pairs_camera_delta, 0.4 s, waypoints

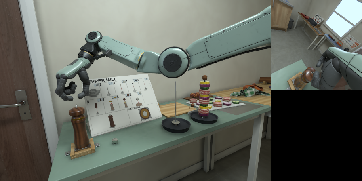R -230 37 502, 3 99 17, -66 15 -74, 7, tips 22 38 129, 24 75 130, 8 52 90, -14 48 80. Base. Camera 325, -6 -98 -19

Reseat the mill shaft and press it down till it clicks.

position x=+0 y=-5 z=-1 rotation rx=-2.8 ry=+13.4 rz=+7.1 grip=-1 thumb thumb_x=+0 thumb_y=+0 thumb_z=-1 index index_x=+0 index_y=+0 index_z=+0 middle middle_x=+0 middle_y=+0 middle_z=+0 ring ring_x=+0 ring_y=+0 ring_z=-1 | base forward=+0 left=+0 turn_left=+0.0
